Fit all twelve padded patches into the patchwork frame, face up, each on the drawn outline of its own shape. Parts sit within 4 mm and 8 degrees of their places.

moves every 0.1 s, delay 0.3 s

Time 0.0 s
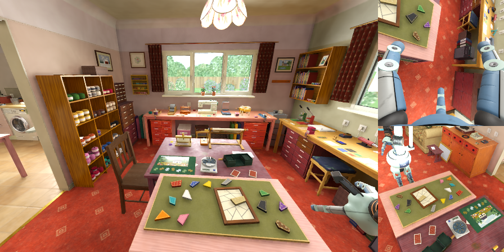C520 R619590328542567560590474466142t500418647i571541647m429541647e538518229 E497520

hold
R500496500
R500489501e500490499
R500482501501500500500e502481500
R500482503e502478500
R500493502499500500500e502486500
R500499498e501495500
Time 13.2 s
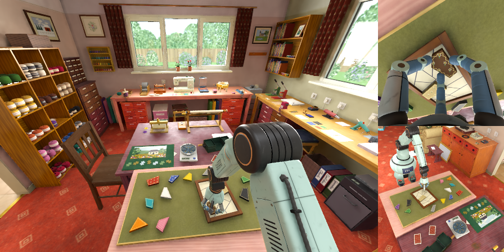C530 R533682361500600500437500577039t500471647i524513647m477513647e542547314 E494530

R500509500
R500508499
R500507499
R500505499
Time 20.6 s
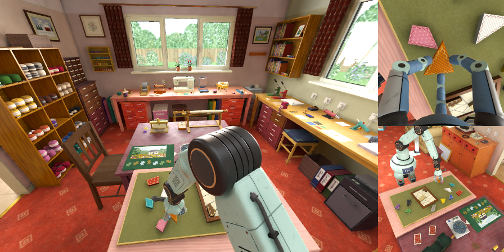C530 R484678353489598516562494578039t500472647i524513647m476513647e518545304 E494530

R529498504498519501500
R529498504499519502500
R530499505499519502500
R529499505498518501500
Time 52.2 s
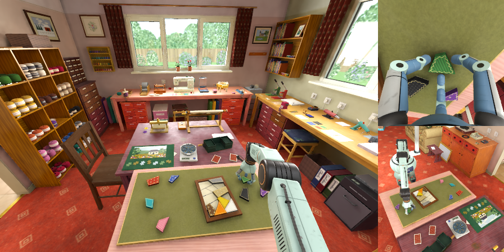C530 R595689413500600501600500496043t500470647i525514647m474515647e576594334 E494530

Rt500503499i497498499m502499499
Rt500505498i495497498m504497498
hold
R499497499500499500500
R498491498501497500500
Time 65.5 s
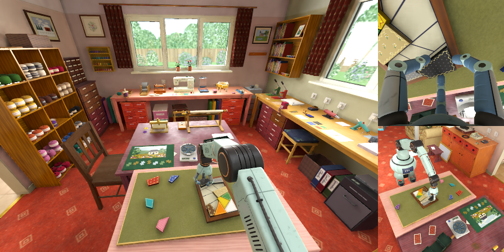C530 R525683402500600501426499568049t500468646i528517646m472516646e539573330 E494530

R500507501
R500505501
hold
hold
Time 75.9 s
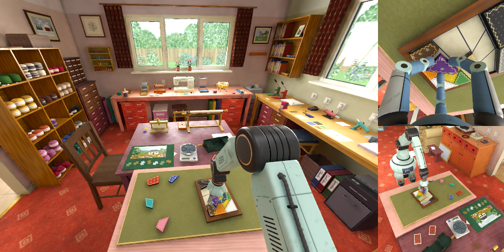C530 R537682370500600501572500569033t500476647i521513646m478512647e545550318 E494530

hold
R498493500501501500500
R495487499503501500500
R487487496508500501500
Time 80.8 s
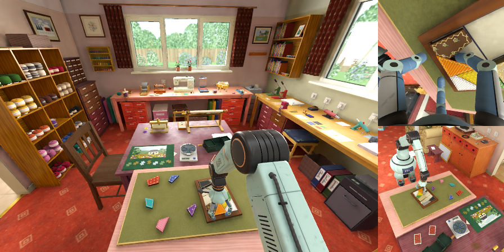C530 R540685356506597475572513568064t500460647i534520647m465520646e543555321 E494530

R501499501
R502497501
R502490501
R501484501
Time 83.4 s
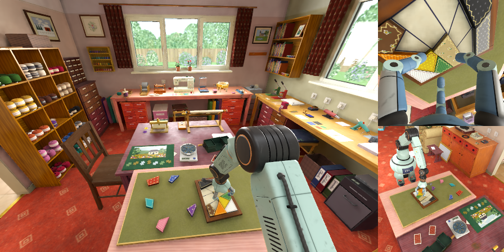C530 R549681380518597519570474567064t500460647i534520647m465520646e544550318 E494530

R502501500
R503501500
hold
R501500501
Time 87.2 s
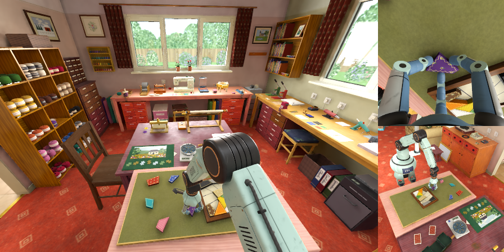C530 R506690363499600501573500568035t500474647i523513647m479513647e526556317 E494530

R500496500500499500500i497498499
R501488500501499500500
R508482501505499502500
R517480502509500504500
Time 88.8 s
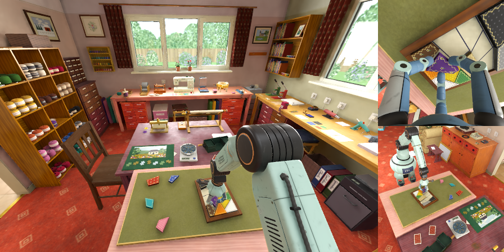C530 R537680370499600502573500568034t500475647i522513646m480512646e545549317 E494530

hold
hold
R500501499500502500500
R500503499499504501500
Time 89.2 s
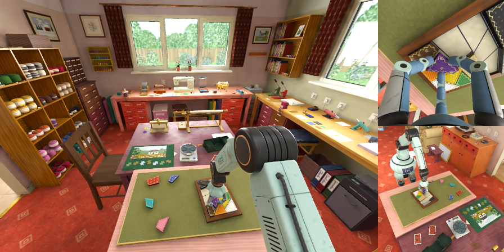C530 R537683370500600501573500568034t500475647i522513646m480512646e544551318 E494530

R500505499
R501506500
R501505500
R500503499
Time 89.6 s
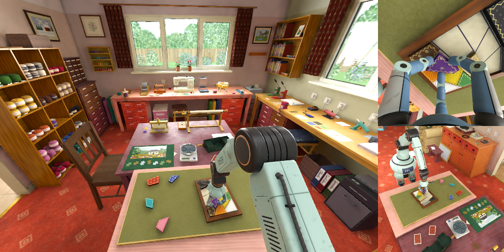C530 R537684370499600500576501565034t500475647i522513646m480512646e544551319 E494530

R500502499500501500500
hold
hold
Rt500502499i497499499m503498499
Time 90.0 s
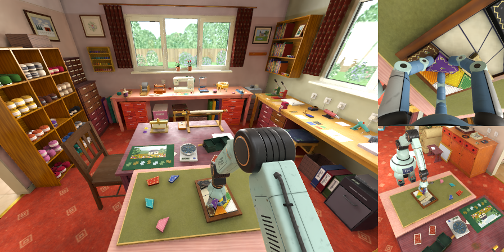C530 R537685369499600500576501565034t500475647i522513646m480512646e545553320 E494530

Rt500501500i499500500m501499500
Rt500499500i501501500m499501500
Rt500497500i503502500m497502500
Rt500495500i504503500m495503500
Rt500490500i509505500m489506500
Ri506504500m489506500
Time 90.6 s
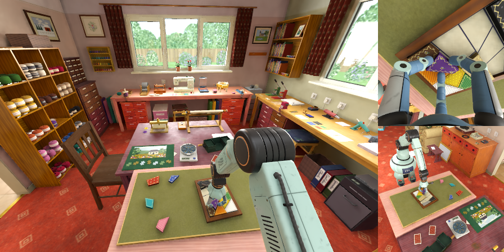C530 R538686369499600500576501565036t500474647i523513647m479513647e545553320 E494530

Ri504502500m490505500
Rm493503500
hold
R500499500
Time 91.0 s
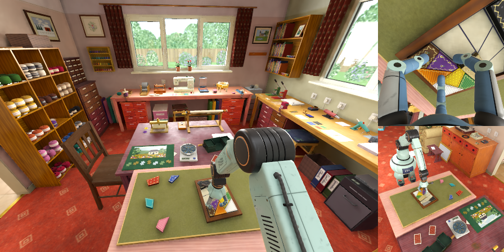C530 R538686369499600500576501565055t500464647i531518647m469518646e545553320 E494530

R500495500m499500500
R500490500m502499501
R500483500m504498501
R500478500m504498500
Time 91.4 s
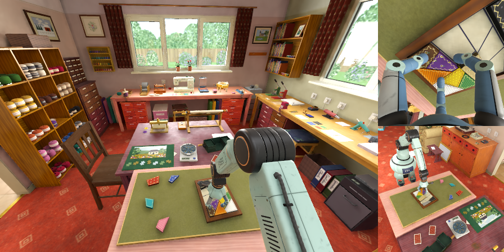C530 R538685369499600500576501565060t500463647i531518647m464520646e545553320 E494530

R500482500
R500489500
R500495500
hold
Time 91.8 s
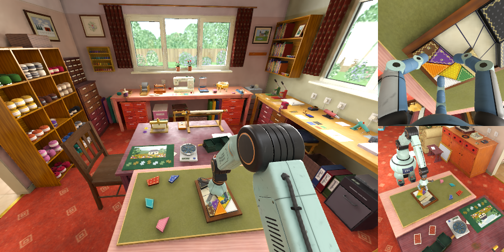C530 R538677370499600500576501565057t500463647i531518647m468518647e545548316 E494530

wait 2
B500501500
B500504500
B500509500
B500515500
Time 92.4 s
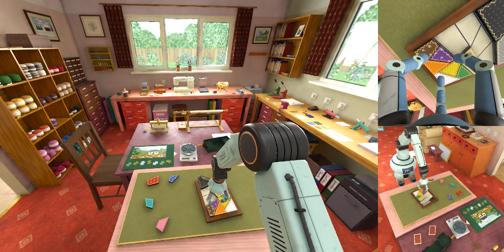C530 R538675369499600500576501565057t500463647i531518647m468518647e545546315 E494530

B500519500
B500523500
B500527499
B501530499
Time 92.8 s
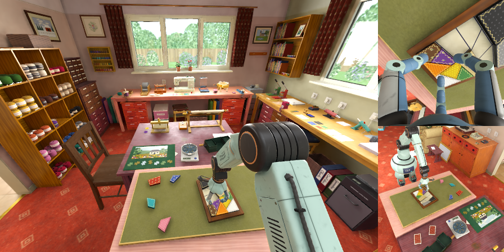C530 R537676369499600500576501565057t500463647i531518647m468518647e545547315 E494530

B501532500
B500535500
B500536499
B501537499
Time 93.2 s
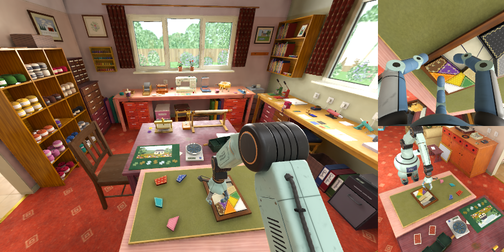C530 R537676369499600500576501565057t500463647i531518647m468518647e543547315 E494530

B501537500
B500536500
B500535499
B500533499
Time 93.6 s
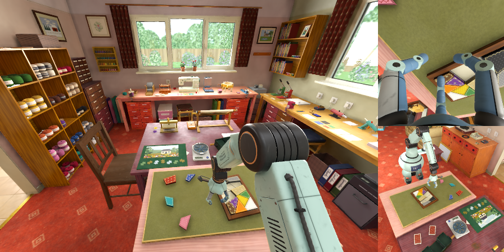C530 R538675369499600500576501565057t500463647i531518647m468518647e545547315 E494530

B501530500
B501527500
B500523500
B500519499
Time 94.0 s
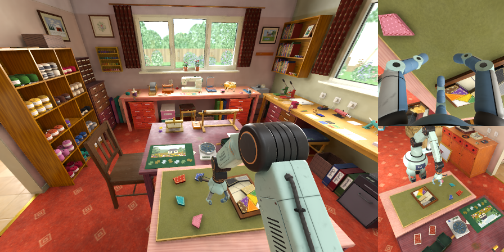C530 R538675369499600500576501565057t500463647i531518647m468518647e545546315 E494530

B500515499
B500510500
B500505500
hold
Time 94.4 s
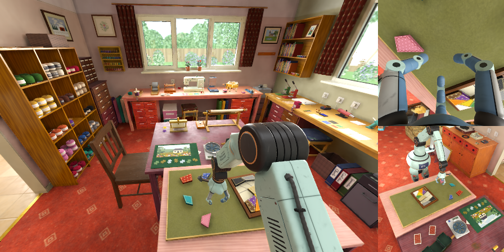C530 R538675369499600500576501565057t500463647i531518647m468518647e545546315 E494530

hold
hold
hold
hold
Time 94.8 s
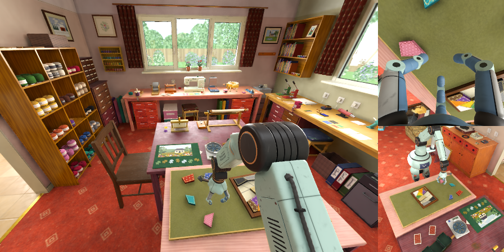C530 R538675369499600500576501565057t500463647i531518647m468518647e545546315 E494530

R498493500502500500500
R494488501504500501500
R486489503509501502500
R478495504513501502500
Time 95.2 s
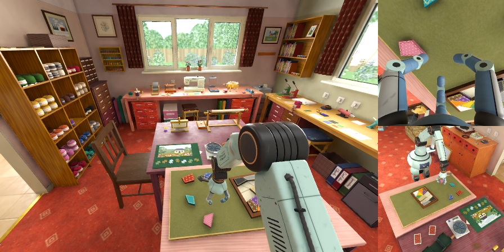C530 R538676369499600500576501565057t500463647i531518647m468518647e545546315 E494530

R467502507512501503500
R459509510508502503500
R456515512502502502500
R458519511495501500500
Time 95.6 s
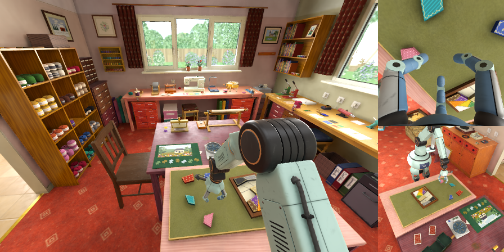C530 R532672371497599513577494564057t500463647i531518647m468518647e543542310 E494530

R464523510489501498500
R473525508487501497500
R483523505491501497500
R492520503495501498500
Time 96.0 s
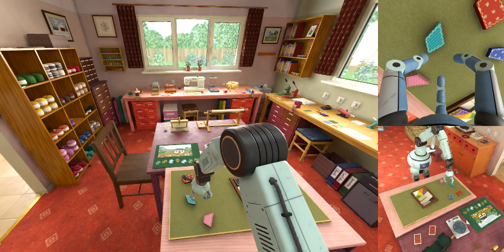C530 R513677376495599516579494561057t500463647i531518647m468518647e533549314 E494530

R497514501498500500500
R500507500
hold
hold
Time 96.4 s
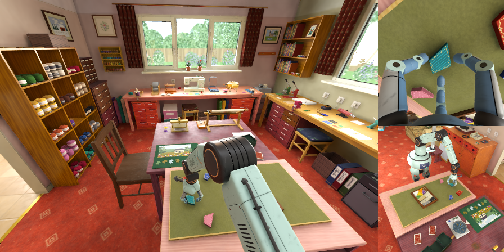C530 R505687378500600501580499561057t500463647i531518647m468518647e527562321 E494530

R500500500
hold
Rt500506500i495498500m505497500
Rm509495500
Rt500506500i496497500m504498500
Rt500506500i496497500m504498500
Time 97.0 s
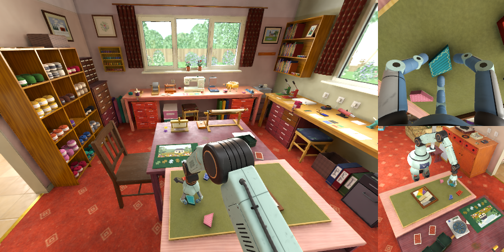C530 R505689378499600501579500561057t500463647i531518647m468518647e527564322 E494530

Rt500502499i498499499
Rt500503498i496498498m505497498
R501499500
R505493501501499500500t500505499i496497499m505496498
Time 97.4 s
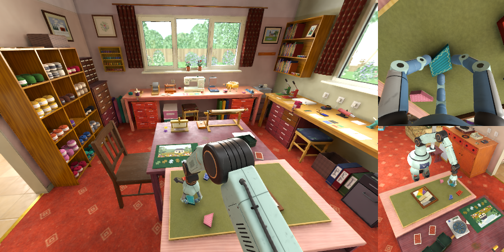C530 R505689378499600501579500561044t500470647i526515647m474515647e527564322 E494530

R512486503504498501500
R526483505509495502500
R538484508513492502500t500504499
R546487511514491501500
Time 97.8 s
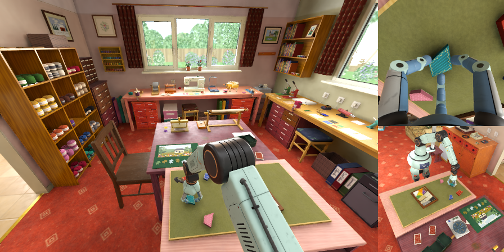C530 R505689378499600501579500561043t500470646i526515646m475514646e527562322 E494530

R550489512513491499500
R550491512511490497500
R551493513509490496500
R552495513505490495500
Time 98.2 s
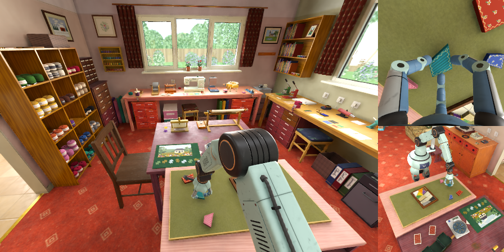C530 R521681382496598519572490569042t500471647i526515646m475514646e537552318 E494530

R553495514503490493500
R551495514501491493500
R552496514499491493500
R552498513497490494500
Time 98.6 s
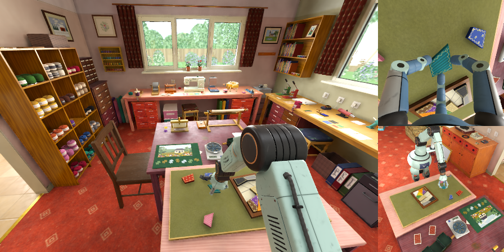C530 R544678388497595531560477577042t500471647i525515646m475514646e549549317 E494530

R553499514494490495500
R551500515491490496500
R550502515488490497500
R548504514485491499500
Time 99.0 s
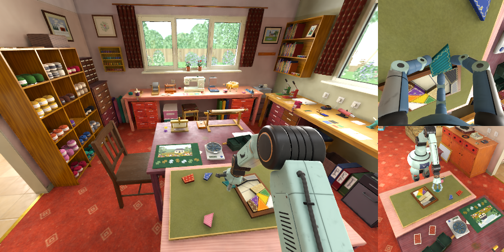C530 R567676394502596529546473585042t500471647i525515646m475514646e560551319 E494530

R543507513485492501500
R530511509489494501500
R517513505494497501500
R507510502497499500500
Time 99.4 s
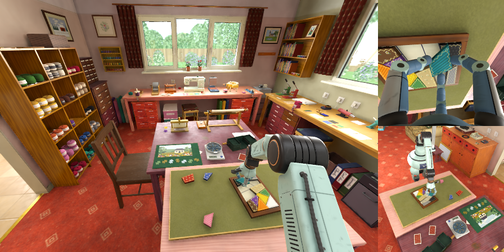C530 R589677400502599512532488594042t500471647i525515646m475514646e571563325 E494530

R502506501
hold
hold
hold
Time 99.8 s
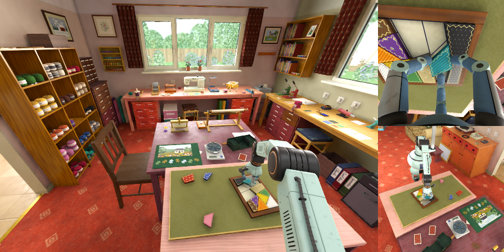C530 R598682402500600500526500597042t500471647i525515646m475514646e577576329 E494530

R500502500
R501504500501500501500
R501505500
R500506500
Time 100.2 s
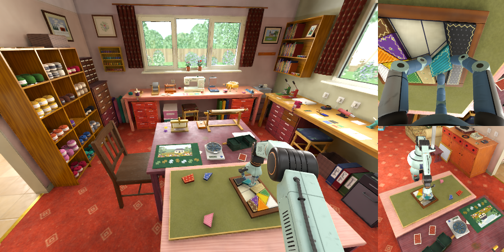C530 R598682402500600500526500597042t500471647i525515646m475514646e577577330 E494530

R499506500
R499504500500501500500
hold
hold
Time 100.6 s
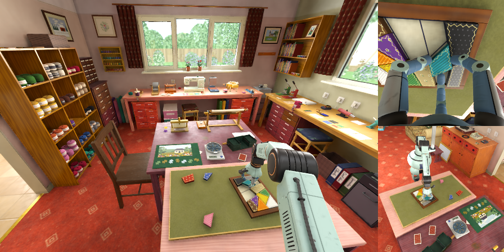C530 R598684402499600501526499597042t500471647i525515646m475514646e577578330 E494530

Rt500503499i496499499m503497499
Rt500501500i499500500m501499500
Rt500499500i501500500m499501500
Rt500496500i503501500m497502500
Rt500495500i504502500m496502500
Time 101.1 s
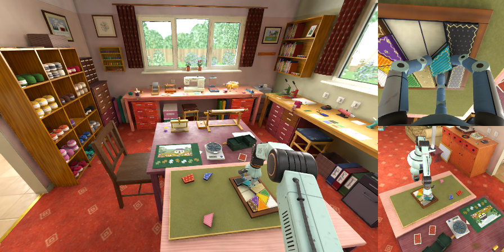C530 R598685402499600501527499596042t500471647i525515646m475514646e577578330 E494530

hold
Ri503501500
hold
R500499500
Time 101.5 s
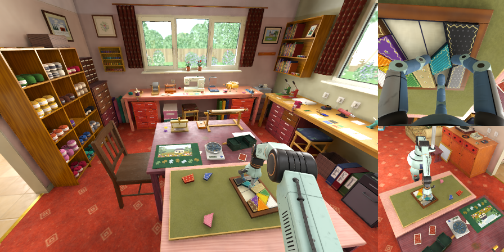C530 R598685402499600501527499596048t500467647i527516646m473516647e577579330 E494530

R498494501501501500500
R494488501503503499500
R488488503508506498500
R484491504512508498500m499500500
R481493504514510499500
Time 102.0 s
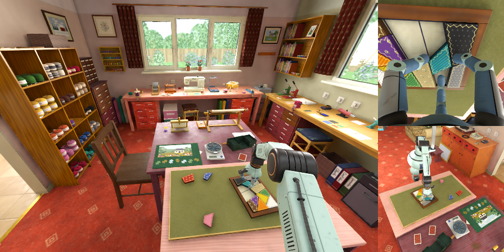C530 R597684402499600502528499596053t500465647i530517646m471517647e577578330 E494530

R478495504514511499500
R477496505513511500500
R476497506513511502500
R475498507512512504500
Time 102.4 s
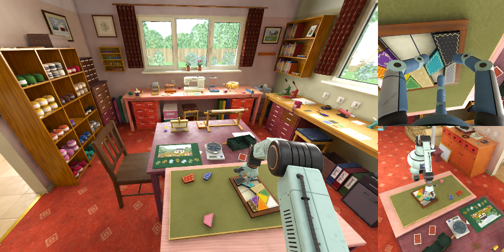C530 R592680404502599515536486592053t500465647i530517646m470517647e572567326 E494530

R472498507510513506500
R471499508508514507500
R468500509505515508500
R468501509502514509500
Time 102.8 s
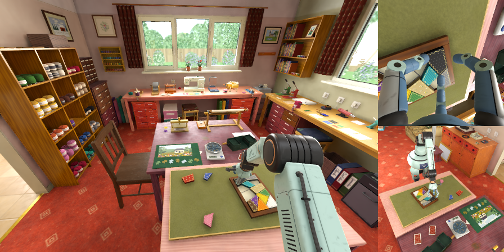C530 R580679407505593536554468578053t500465647i530517646m470517647e566560324 E494530

R467501510501515509500
R468502510500515509500
R468503510498514509500
R469503509495514508500
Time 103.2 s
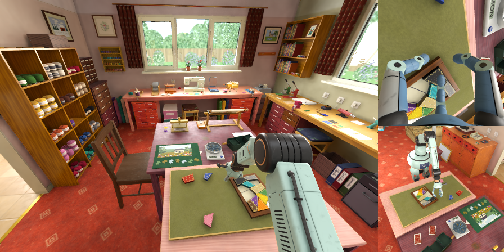C530 R567678411503591542573470561053t500465647i530517646m470517647e560560325 E494530

R471503509492514508500
R473504509490513506500
R476505509488512505500
R477506509487511504500
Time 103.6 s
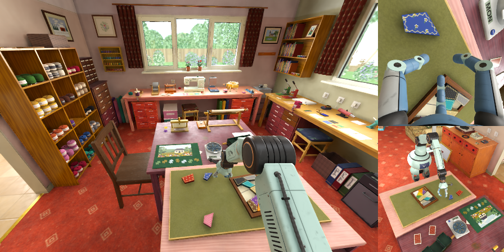C530 R553679415500592539588482543053t500465647i530517646m470517647e553564327 E494530

R478507508486510502500
R480508508486510501500
R483509507487509500500
R488512504491506500500
